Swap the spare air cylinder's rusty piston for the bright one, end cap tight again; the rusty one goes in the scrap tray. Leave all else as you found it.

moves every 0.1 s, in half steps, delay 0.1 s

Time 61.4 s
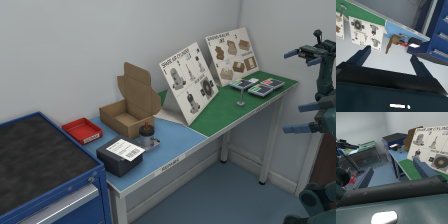C528 R641595545413512452451499587110e711656587 L589599423437549561437514424110e643639363

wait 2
B501502500
B501505500
B502507500
B502508500
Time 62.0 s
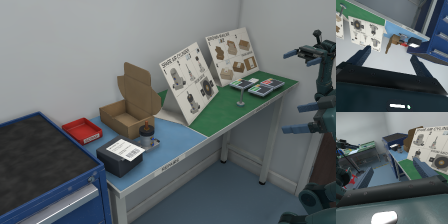C528 R639594544413512452451499587110e710656586 L588599422437549561437514424110e641639362

B503510499
B503513499
B504515500
B504516500
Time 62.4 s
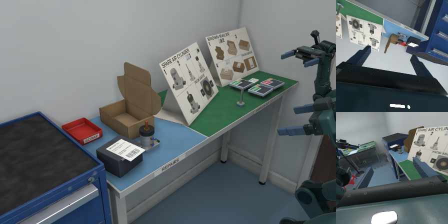C528 R635595541413512452451499587110e705656583 L583599419437549561437514424110e636639358

B505518499
B506520499
B506522499
B506524499
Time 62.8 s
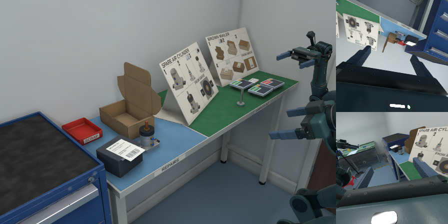C528 R627595536413512452451499587110e698656578 L576599414438549561437514424110e629639354

B507526499
B507527499
B508529499
B508530499
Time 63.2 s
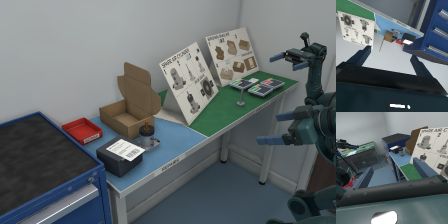C528 R618595529413512452452499588110e688656571 L565599408438549561436514424110e618639347

B508531499
B509533499
B509534499
B509535499
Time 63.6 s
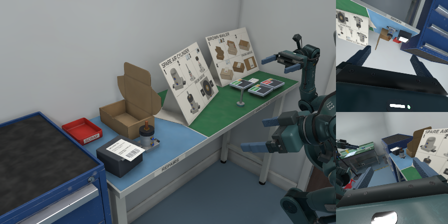C528 R605595521413512452452499588110e676656563 L553599400438549561436514424110e605639339

B509536499
B510537499
B510537499
B511538499
